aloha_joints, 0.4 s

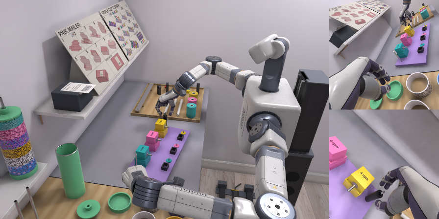R joints 87 55 -84 127 55 -78 68, 507 -169 116, 2 0 -100, 99 10 2, 35, tips 15 22 124, 24 72 126, 7 71 125, -10 40 66, -21 39 59. L joints 36 87 -30 90 138 -68 -66, 490 424 172, 17 -29 -94, -47 81 -34, 5, tips 15 -37 124, 24 -57 125, 6 -56 126, -10 -40 66, -22 -39 60. Torso joints 579. Base. Camera 290 1060 861, 15 -85 -50, -98 -18 1
[0.626, 1.513, -0.515, 1.574, 2.401, -1.182, -1.151, 0.05, 0.015, -0.037, 0.124, 0.024, -0.057, 0.125, 0.006, -0.056, 0.126, -0.010, -0.040, 0.066, -0.022, -0.039, 0.060, 1.512, 0.961, -1.469, 2.211, 0.966, -1.363, 1.191, 0.36, 0.015, 0.022, 0.124, 0.024, 0.072, 0.126, 0.007, 0.071, 0.125, -0.010, 0.040, 0.066, -0.021, 0.039, 0.059, 0.579, 0.000, 0.000, 0.000]

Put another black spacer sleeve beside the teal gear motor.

[0.622, 1.516, -0.517, 1.577, 2.404, -1.176, -1.154, 0.05, 0.015, -0.037, 0.124, 0.024, -0.057, 0.125, 0.006, -0.056, 0.125, -0.010, -0.041, 0.066, -0.021, -0.039, 0.060, 1.568, 1.215, -1.395, 2.254, 1.159, -1.301, 0.946, 0.36, 0.015, 0.021, 0.124, 0.024, 0.072, 0.126, 0.007, 0.072, 0.125, -0.010, 0.040, 0.066, -0.020, 0.039, 0.059, 0.581, 0.000, 0.000, 0.000]
